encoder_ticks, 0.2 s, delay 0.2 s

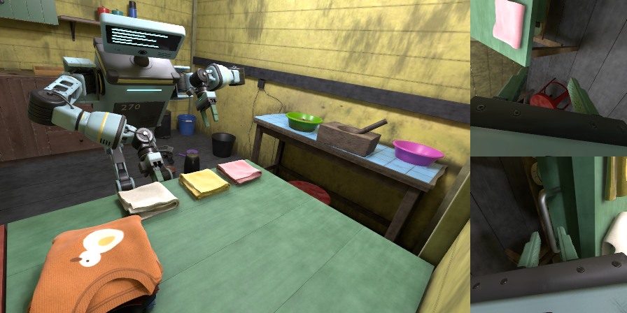R joints 120 32 -107 98 28 -61 3, 673 -144 726, 76 0 -65, 65 -1 76, 29. L joints 144 44 -96 126 70 -82 -7, 533 163 910, 58 -1 -82, -82 0 -58, 68. Torso joints 271. Base. Camera 1351 -446 1203, -66 63 -41, 65 75 12
3408,2409,828,3165,2369,1350,2077,29,3683,2551,952,3477,2839,1112,1970,68,271,0,0,2048

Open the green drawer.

3395,2401,827,3139,2353,1364,2078,29,3683,2550,952,3477,2840,1112,1970,68,271,0,0,2048
